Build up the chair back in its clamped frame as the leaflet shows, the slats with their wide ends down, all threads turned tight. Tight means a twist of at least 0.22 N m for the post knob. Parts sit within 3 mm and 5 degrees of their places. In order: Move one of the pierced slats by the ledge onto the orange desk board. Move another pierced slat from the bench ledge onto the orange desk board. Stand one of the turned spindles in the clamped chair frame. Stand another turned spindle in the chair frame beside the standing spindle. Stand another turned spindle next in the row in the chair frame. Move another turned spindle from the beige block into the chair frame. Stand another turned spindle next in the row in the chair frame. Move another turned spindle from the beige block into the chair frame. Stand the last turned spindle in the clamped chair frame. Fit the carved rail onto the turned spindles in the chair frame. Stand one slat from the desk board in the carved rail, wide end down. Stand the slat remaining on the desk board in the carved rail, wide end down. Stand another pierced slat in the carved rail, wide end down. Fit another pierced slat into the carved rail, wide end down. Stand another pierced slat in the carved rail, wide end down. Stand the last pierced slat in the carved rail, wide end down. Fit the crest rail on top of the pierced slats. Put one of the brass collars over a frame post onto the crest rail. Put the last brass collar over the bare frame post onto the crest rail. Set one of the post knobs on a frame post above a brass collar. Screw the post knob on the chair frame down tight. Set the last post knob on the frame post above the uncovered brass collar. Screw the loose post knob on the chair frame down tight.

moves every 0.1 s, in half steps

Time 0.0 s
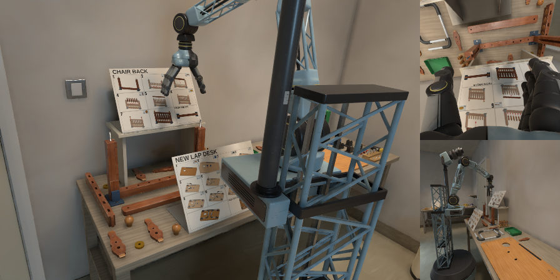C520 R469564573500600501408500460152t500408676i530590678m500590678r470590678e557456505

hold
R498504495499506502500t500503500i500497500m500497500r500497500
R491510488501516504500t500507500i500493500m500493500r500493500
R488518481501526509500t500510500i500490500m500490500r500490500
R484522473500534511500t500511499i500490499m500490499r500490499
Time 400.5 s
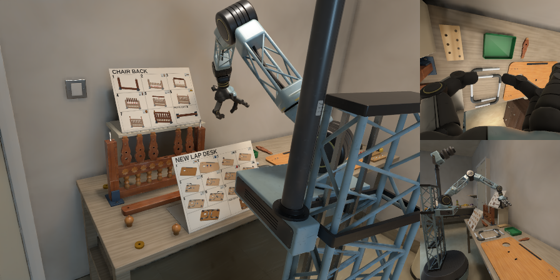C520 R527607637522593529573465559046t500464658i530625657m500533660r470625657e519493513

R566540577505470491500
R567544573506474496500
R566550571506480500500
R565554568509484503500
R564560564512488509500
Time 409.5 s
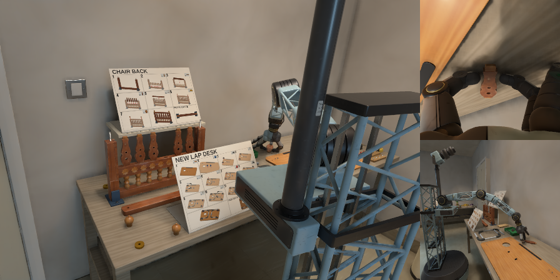C520 R606682695505594534403496524037t500469658i530623658m500529660r470625656e586560572

R500506500
R500508500
R500500500
hold
Ri500502498
hold
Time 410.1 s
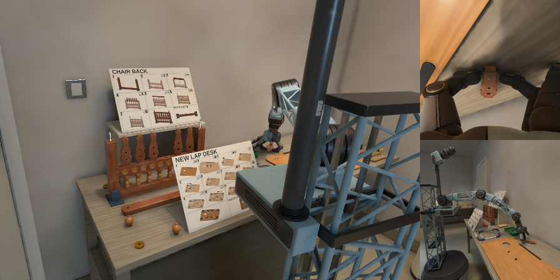C520 R606682695505594534403497524036t500469658i530623658m500529660r470625656e586560572

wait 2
R500502500501500498500
R500504500499500496500
hold
Ri500502498
Ri500502498
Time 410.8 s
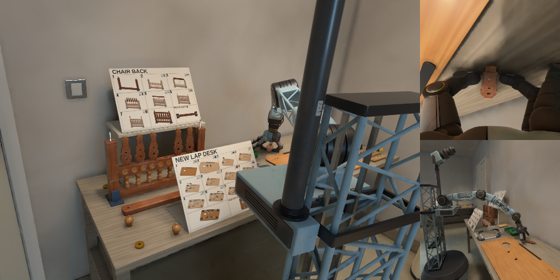C520 R606683695506594534403498524036t500470658i530624658m500529660r470625656e586561572

Rt500500501
Rt500501500i500501499m500499500
Rt500505500m500495500
Rt500508500m500492500
Rt500511500m500489500
Rt500510500m500490500
Rt500498499m500497498r500499501
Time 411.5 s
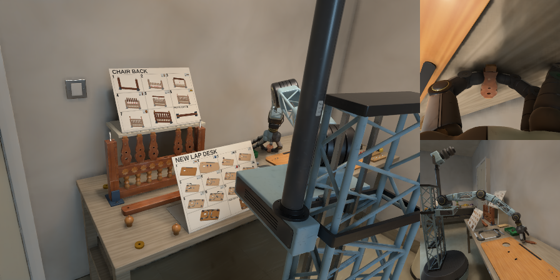C520 R606682695506594534403498525022t500477659i530624658m500522661r470625656e586561572

Rt500503496i500497502m500487492r500494505
Rt500509493i500494505m500478486r500493506
R498500499t500513492i500490508m500477486r500493506
R497486497501502498500t500516492i500489509m500477488r500492506
R495470492501504498500i500489508r500492506
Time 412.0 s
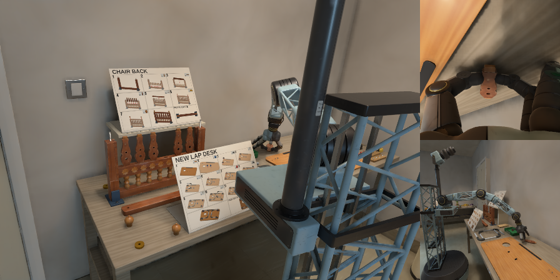C520 R605680695506594534403497525020t500476657i530614666m500520658r470616664e585559572

R482460481504508501500t500515493i500493505m500476488r500492506
R465454472507512505500t500514494i500497502m500478489r500492505
R452446461509516505500t500511495i500501500m500482491r500492505
R446438455509520510500t500513494m500479489r500492505
R441430451510522512500t500514493m500477487r500492505
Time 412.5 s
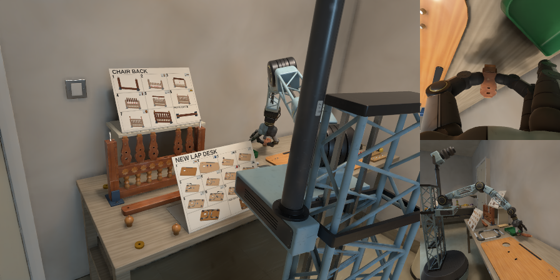C520 R595666686505591541409488539020t500476657i530607671m500520659r470604672e577537567

R443428447510522514500t500515492i500499500m500476486r500492504
R440426448509522516500i500497502r500495502
R442424449507522515500i500496502r500497501
R443424447506522517500i500496502r500497501
R441426446508520518500e477418445
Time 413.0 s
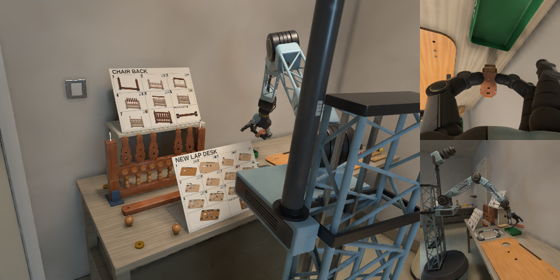C520 R579646672500587549422470555020t500476657i530602673m500519659r470596676e570510553

R442424449508520518500i500497501e481422442
R444424450508520518500i500496502e485426441
R444424450508520520500e487428438
R444424450506520519500i500496502e489432436
R442426449506520519500e490436435
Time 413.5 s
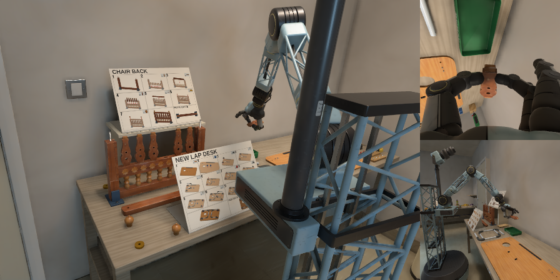C520 R563625658495582556440452565020t500476657i530598675m500519659r470595676e567489536

R442426449508520520500
R444426450508520520500
R444424448506518519500i500498500
R443426447505518521500
R442426449507518522500
